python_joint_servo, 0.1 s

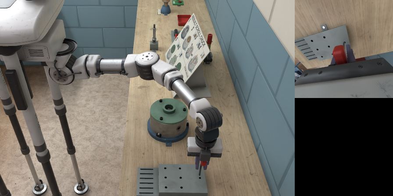R joints 4 100 95 61 79 90 28, 783 -366 97, 0 0 -100, 100 -3 0, 17. Torso joints 623. Base. Camera 610 -1055 957, -2 78 -63, 100 2 0
arm.servo_j([0.066, 1.741, 1.661, 1.056, 1.384, 1.578, 0.490])
arm.gripper.move(0.017)
torso.move(0.623)
base.move(0.000, 0.000, 0.000)

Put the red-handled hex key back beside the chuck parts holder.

arm.servo_j([0.082, 1.736, 1.668, 1.035, 1.392, 1.572, 0.471])
arm.gripper.move(0.000)
